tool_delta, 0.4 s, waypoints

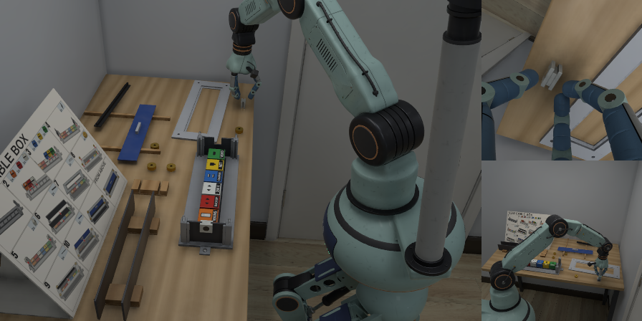R 39 774 1411, 0 100 0, -100 0 7, 21, tips 0 -36 147, 8 5 146, -8 5 147. Base. Camera 1620, 3 59 80, 100 -6 0

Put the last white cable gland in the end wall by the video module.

R501497525500500500501i500500500m500500500 B500500500
